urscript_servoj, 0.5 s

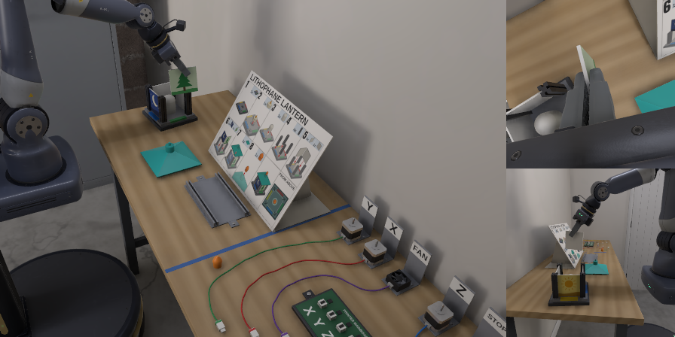R joints -11 16 95 -19 37 32, 552 52 235, 56 -9 -82, -16 -99 0, 3. Torso joints 474. Base. Camera 71 -1211 850, 41 69 -59, 88 -48 5
servoj([-0.1933, 0.2748, 1.6619, -0.3302, 0.6520, 0.5590])
rq_move(249)
set_torso([0.474])
set_base([0.000, 0.000, 0.0000])

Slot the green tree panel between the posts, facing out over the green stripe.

servoj([-0.3279, 0.3147, 1.6819, -0.2355, 0.5423, 0.3725])
rq_move(255)
set_base([0.000, 0.000, -0.0003])
